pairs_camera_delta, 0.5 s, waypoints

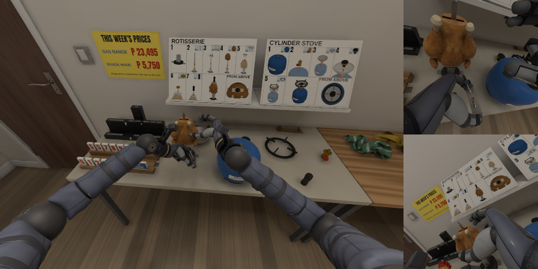R -18 -32 607, -83 -9 54, 43 -72 54, 72, tips 15 3 125, 23 91 125, 6 90 125, -10 40 66, -21 39 60. L -40 115 676, 72 65 25, 3 33 -94, 67, tips 15 -7 124, 23 -89 125, 7 -89 125, -10 -43 56, -22 -42 51. Base. Head -10 41. Camera 669, 0 -76 -66

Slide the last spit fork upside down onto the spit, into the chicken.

R: position x=-6 y=-4 z=-44 rotation rx=+7.7 ry=-4.9 rz=+0.1 grip=-14 thumb thumb_x=+0 thumb_y=+6 thumb_z=+0 index index_x=+0 index_y=-7 index_z=+0 middle middle_x=+0 middle_y=-7 middle_z=+0 ring ring_x=+0 ring_y=+0 ring_z=+0 little little_x=+1 little_y=+0 little_z=+0 | L: position x=-17 y=-48 z=-53 rotation rx=-15.3 ry=+6.9 rz=-14.1 grip=-15 thumb thumb_x=+1 thumb_y=-18 thumb_z=-1 index index_x=-1 index_y=+10 index_z=+0 middle middle_x=+0 middle_y=+10 middle_z=-1 ring ring_x=+0 ring_y=+0 ring_z=+0 little little_x=+0 little_y=+0 little_z=+0 | base forward=+0 left=+0 turn_left=+0.0
